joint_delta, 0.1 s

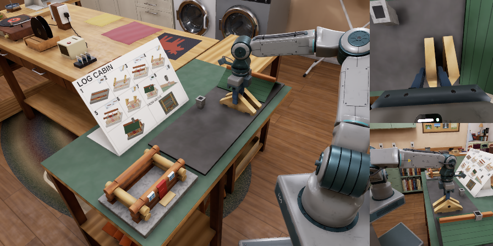R joints -61 -60 -96 101 -62 79 17, 243 -471 59, 0 0 -100, -64 -77 0, 33. Torso joints 455. Camera 457 456 721, 1 -77 -64, -100 4 -6

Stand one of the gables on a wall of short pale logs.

R500501501499501501499467
